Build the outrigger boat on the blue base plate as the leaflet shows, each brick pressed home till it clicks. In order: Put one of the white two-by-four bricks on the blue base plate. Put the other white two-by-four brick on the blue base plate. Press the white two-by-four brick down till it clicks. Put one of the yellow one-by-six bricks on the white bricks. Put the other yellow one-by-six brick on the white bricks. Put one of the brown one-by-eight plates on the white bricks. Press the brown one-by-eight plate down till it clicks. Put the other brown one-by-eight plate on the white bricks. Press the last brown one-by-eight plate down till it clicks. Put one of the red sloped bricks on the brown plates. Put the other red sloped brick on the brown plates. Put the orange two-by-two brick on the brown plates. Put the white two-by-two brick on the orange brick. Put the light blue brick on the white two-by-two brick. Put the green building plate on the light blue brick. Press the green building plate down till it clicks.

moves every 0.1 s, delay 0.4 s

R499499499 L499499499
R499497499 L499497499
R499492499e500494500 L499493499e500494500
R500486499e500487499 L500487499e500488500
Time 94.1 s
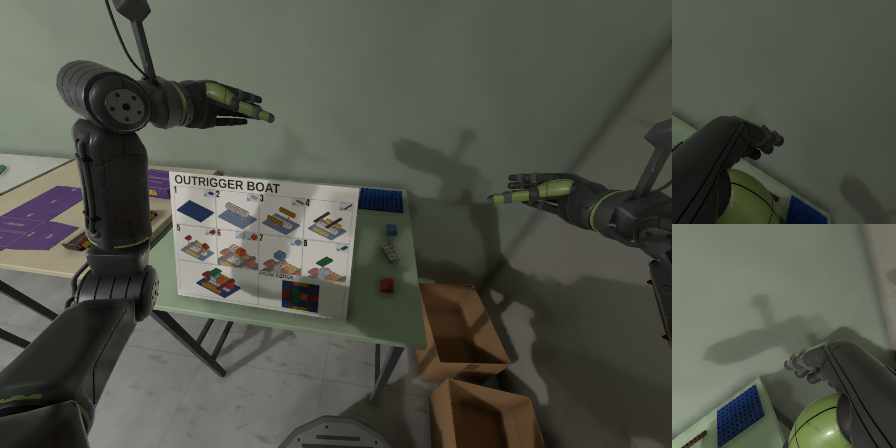C543 R583563341436543564574510567096t515488623i521606624m504606625r487607622l472604602e620597249 L465536367585537537541496409096t515512623i521394624m504394625r487393622l472396602e413585299 E502542

R500481499e500482499 L500481499e500482500
R499477499e501479501 L499476498e500478501
R499473499e501476503 L499473498e501476502
R499474499e501476502 L499474499e501476501
R499477499e500478500 L499478499e500479500
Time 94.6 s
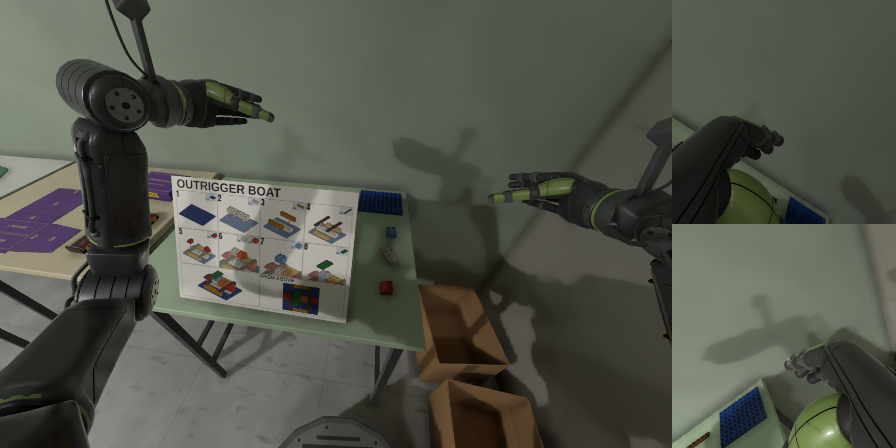C543 R583563341436543564574510567096t515488623i521606624m504606625r487607622l472604602e620597249 L465535367585537537541496409096t515512623i521394624m504394625r487393622l472396602e413585299 E502542

R499478499e500479500 L499478499e500479500
R499478499e500479500 L499477499e500479500
R500478499e500479500 L499478499e500479500
R500478499e500480500 L500479499e500480500
R499478498e500480500 L499479499e500480500
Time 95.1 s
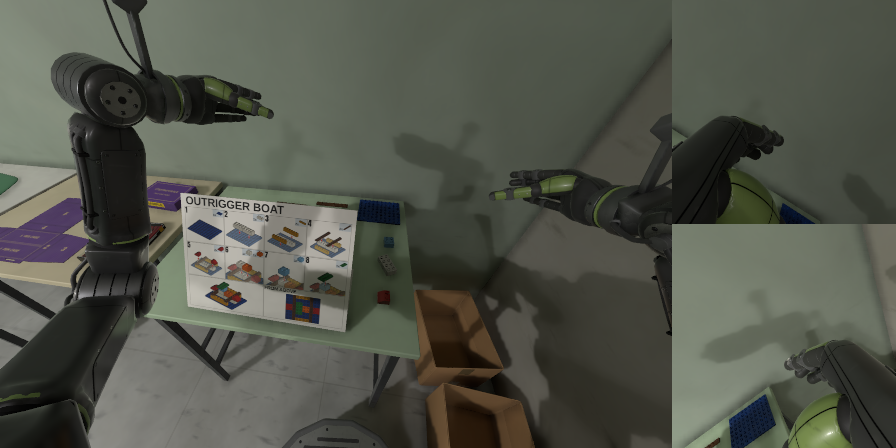C543 R582561341436543564574510567096t515488623i521606624m504606625r487607622l472604602e620596250 L465534366585537537541496409096t515512623i521394624m504394625r487393622l472396602e413584299 E502542

R499479498e500480500 L499479499e500481500
R499480499e500481500 L499480498e500481499
R499480499e499481500 L499480498e500481499
R499479499e499480500 L499479499e500480500
R500478499e500480500 L499478499e500480500
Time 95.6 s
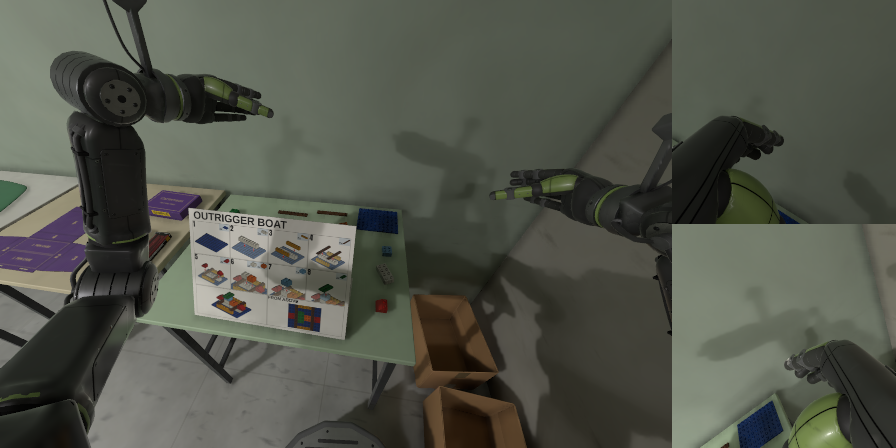C543 R582561341436543564574510567096t515488623i521606624m504606625r487607622l472604602e620595250 L465534366585537537541496409096t515512623i521394624m504394625r487393622l472396602e413584299 E502542

R500481499e499482499 L499481499e500482499
R499486499e498486497 L499487498e499487497
Re498493497 L499493498
R499497498
hold
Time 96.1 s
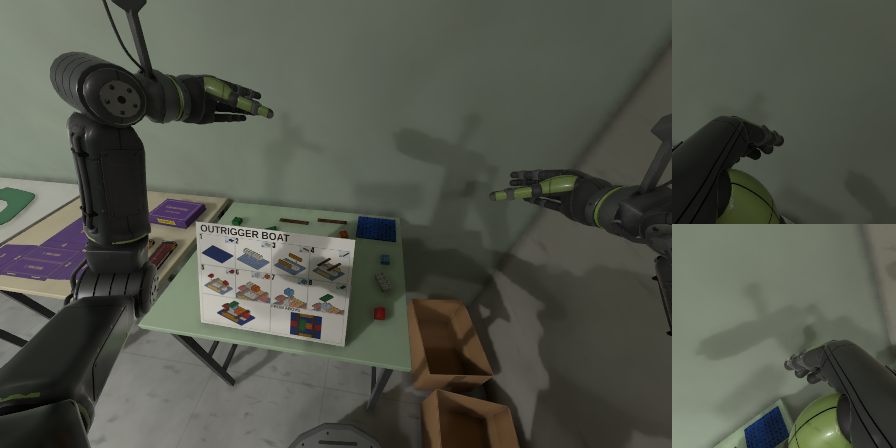C543 R583562341436543564574510567096t515488623i521606624m504606625r487607622l472604602e620596249 L465534366585537537541496409096t515512623i521394624m504394625r487393622l472396602e413584299 E502542

hold
L500498499
hold
R499499499 B504502505
B512506517
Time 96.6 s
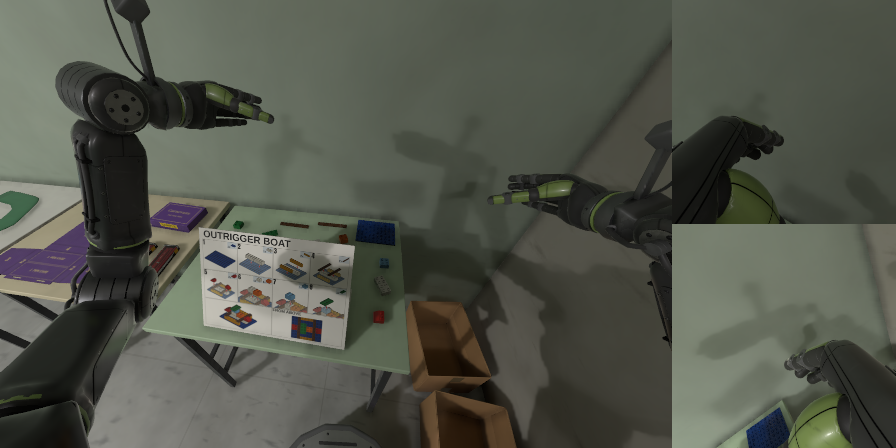C543 R583563341436543564574510567096t515488623i521606624m504606625r487607622l472604602e620597249 L465536366585537537541496409096t515512623i521394624m504394625r487393622l472396602e412586298 E502542

B522511532
L495502504 B532517546
B540522558
B546525566
B549527570
B549527571
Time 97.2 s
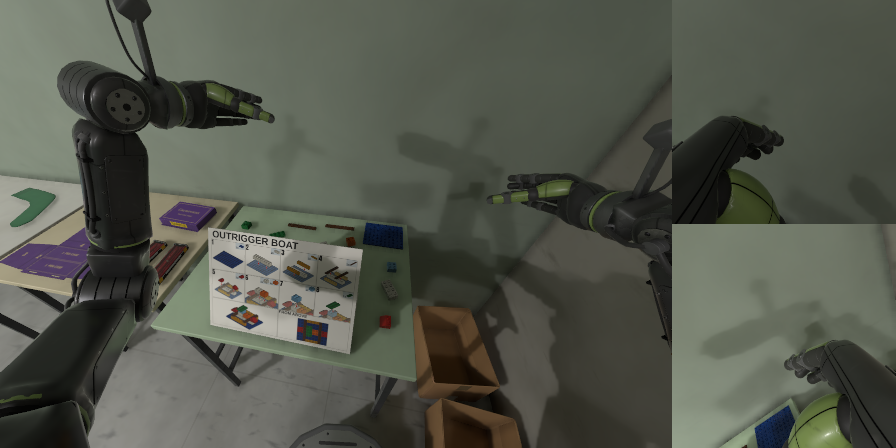C542 R582563342436543564574509567096t515488623i521606624m504606625r487607622l472604602e617597256 L464535367585537537542496409096t515512623i521394624m504394625r487393622l472396602e409586301 E502542

B546526568
B541523562
B535520552
B528515541
B519509527
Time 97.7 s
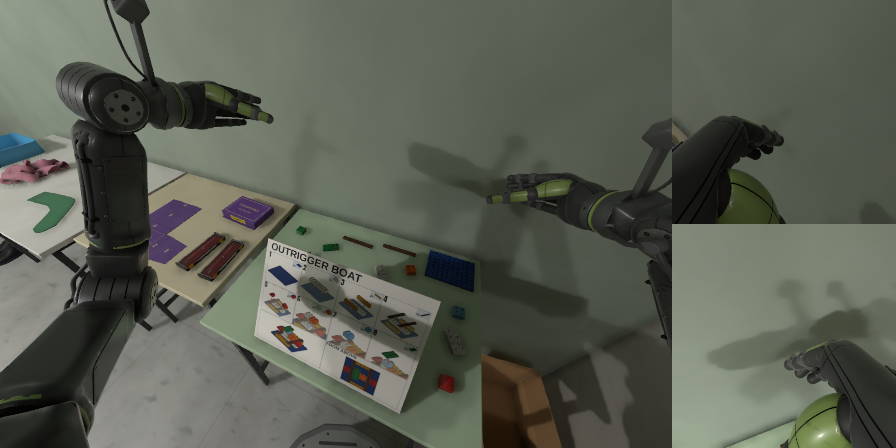C543 R582563341436543564574510567096t515488623i521606624m504606625r487607622l472604602e618597253 L464536366585537537541495409096t515512623i521394624m504394625r487393622l472396602e409586297 E502542

B508504511
hold
hold
hold
hold
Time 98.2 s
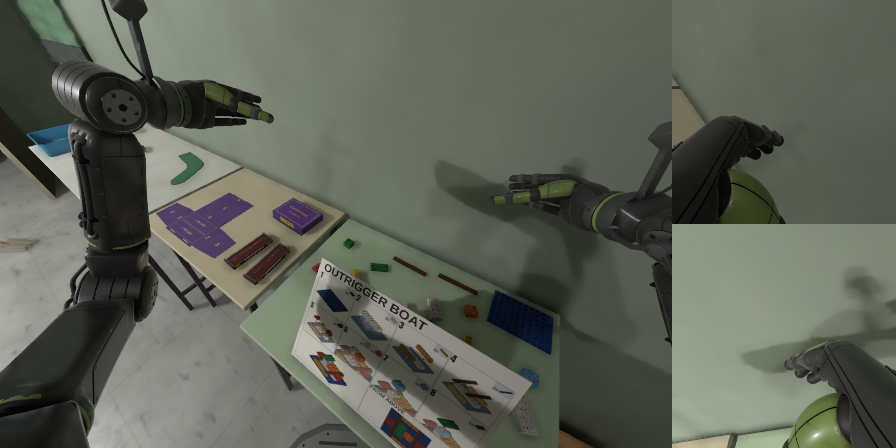C543 R583563340437544564574509567096t515488623i521606624m504606625r487607622l472604602e621597247 L465536365585537537541495409096t515512623i521394624m504394625r487393622l472396602e413585296 E502542

hold
hold
hold
hold
hold
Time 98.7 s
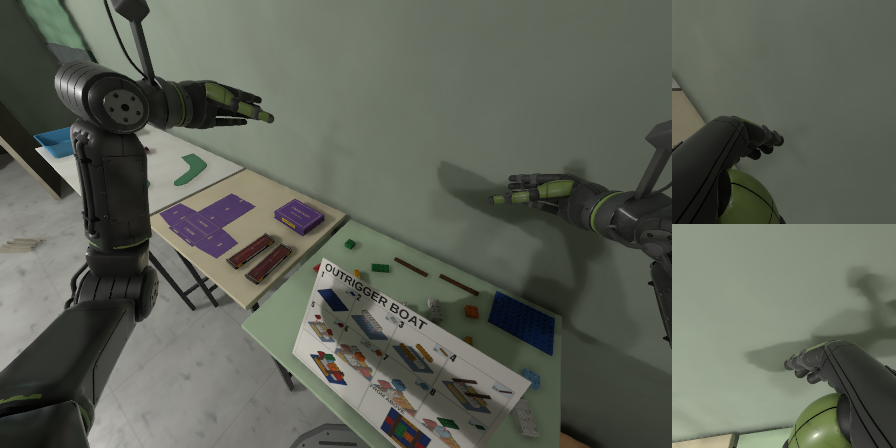C542 R582563341436543564574510567096t515488623i521606624m504606625r487607622l472604602e619597249 L465536367585537537541496409096t515512623i521394624m504394625r487393622l472396602e412586299 E502542

E499500
E485501
E458503
E424505
E394507
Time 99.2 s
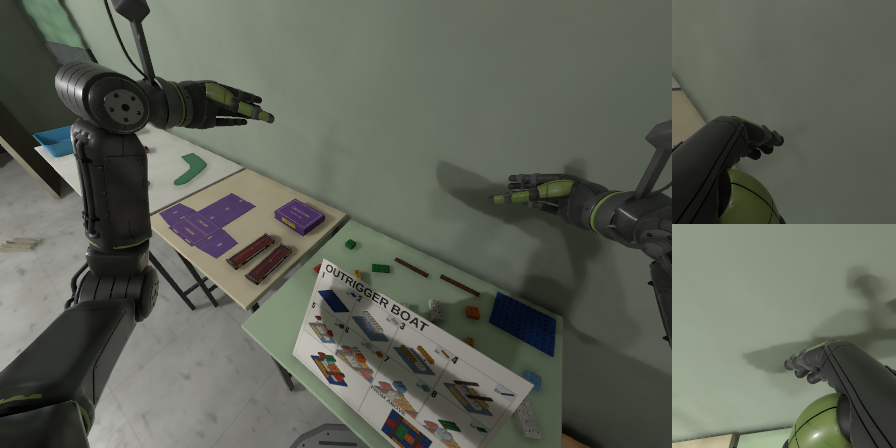C543 R582563341436543564574510567096t515488623i521606624m504606625r487607622l472604602e620597249 L465536366585537537541496409096t515512623i521394624m504394625r487393622l472396602e412586298 E502542

E374509
E369510
E379509
E403507
E438504
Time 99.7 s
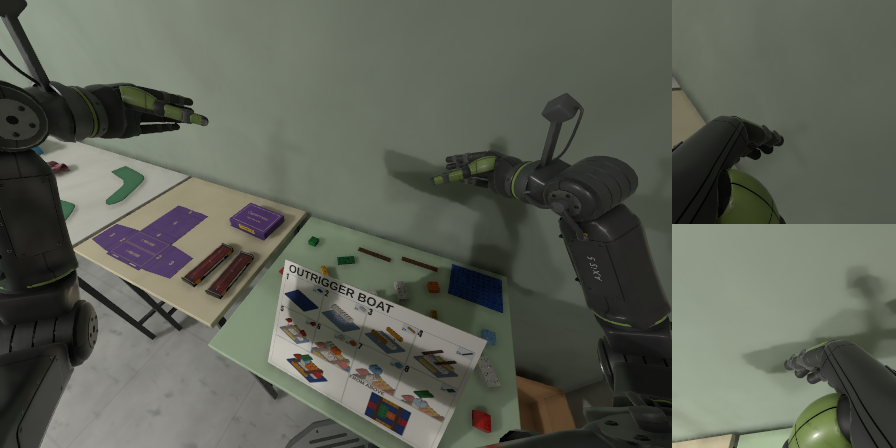C544 R540563362419543539547510588096t515488623i521606624m504606625r487607622l472604602e606597287 L421535347568537563569496428096t515512623i521394624m504394625r487393622l472396602e394585265 E483544

hold
hold
hold
hold
hold
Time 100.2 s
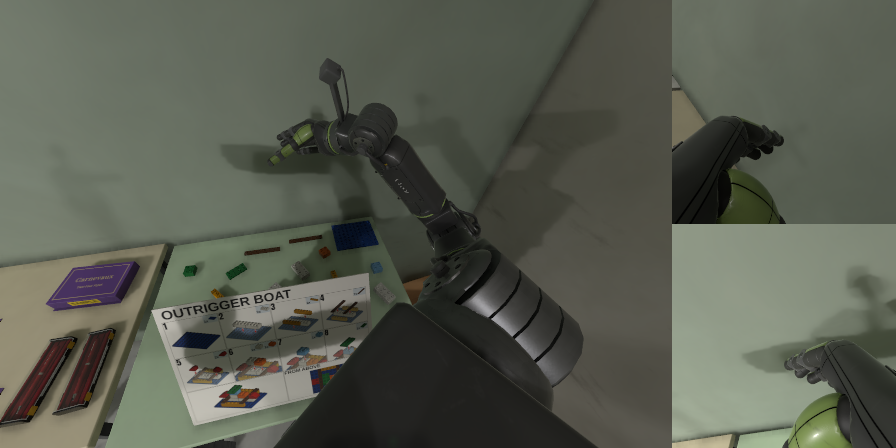C546 R464562363410543491495510599096t515488623i521606624m504606625r487607622l472604602e559596333 L370534288525537589597496474096t515512623i521394624m504394625r487393622l472396602e390584205 E452546

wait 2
Ri499500500m500496500
Ri497500500m500476497r500484501l500495502
Ri496500500m501449480r500456492l502471507
Ri495500500m502445456r502438465l506442491
Rm502465456r503452448l507441463
Rm501487473r502478457l505467455
